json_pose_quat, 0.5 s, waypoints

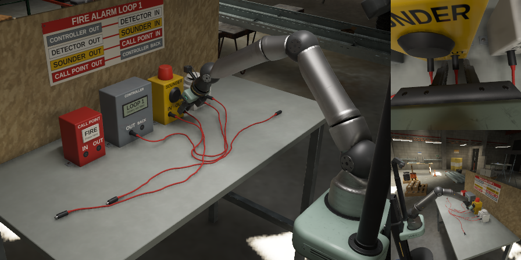R 762 -37 50, 57 0 -82, 0 -100 0, 32. Camera -378 1215 857, 58 -67 -47, -76 -66 0
{"arm": {"position": [0.762, -0.037, 0.050], "rotation": [0.001, -0.954, 0.001, -0.301], "gripper": 0.032}}

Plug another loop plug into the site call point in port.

{"arm": {"position": [0.731, -0.009, 0.087], "rotation": [0.013, -0.951, -0.038, -0.306]}}
